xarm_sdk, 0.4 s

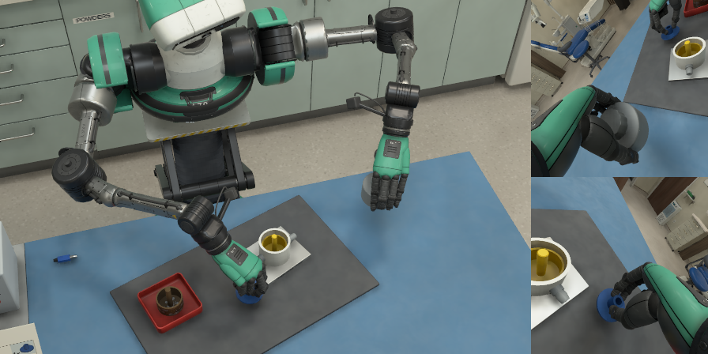R 635 6 923, 0 1 -100, 69 72 1, 12, tips 15 34 124, 24 60 125, 6 62 125, -10 40 61, -21 40 56. L 519 337 1014, 0 -1 -100, -89 46 -1, 80, tips 15 1 125, 21 -97 127, 4 -89 126, -12 -92 122, -27 -93 108. Base. Camera 1546 -167 2294, -65 15 -74, 24 97 -1
right.set_servo_cartesian([635.3, 5.6, 923.2, 179.3, -0.4, 136.2])
right.set_gripper_position(109)
right.move_thumb(15.5, 33.8, 124.1)
right.move_index(23.9, 60.4, 125.5)
right.move_middle(5.9, 62.0, 125.4)
right.move_ring(-9.7, 39.9, 61.3)
right.move_little(-20.9, 39.6, 55.6)
left.set_servo_cartesian([519.1, 336.7, 1013.9, -179.5, -0.6, -117.2])
left.set_gripper_position(704)
left.move_thumb(14.8, 1.4, 125.1)
left.move_index(20.8, -96.9, 126.8)
left.move_middle(4.1, -89.4, 126.0)
left.move_ring(-12.4, -92.0, 121.8)
left.move_little(-27.0, -92.6, 108.0)
base.move(0.0, 0.0, 0.0)

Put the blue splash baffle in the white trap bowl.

right.set_servo_cartesian([604.1, 30.7, 990.7, 179.7, -0.3, 136.1])
right.set_gripper_position(1)
right.move_thumb(17.2, 50.4, 118.3)
right.move_index(22.1, 50.6, 122.3)
right.move_middle(5.8, 53.3, 122.1)
right.move_ring(-9.6, 40.8, 57.5)
right.move_little(-21.1, 40.6, 52.2)
left.set_servo_cartesian([518.9, 336.8, 1014.4, -179.5, -0.6, -117.2])
left.set_gripper_position(573)
left.move_thumb(15.7, -16.7, 126.2)
left.move_index(20.1, -90.7, 127.6)
left.move_middle(4.9, -82.2, 125.2)
left.move_ring(-12.4, -92.2, 121.8)
left.move_little(-27.1, -93.3, 107.7)
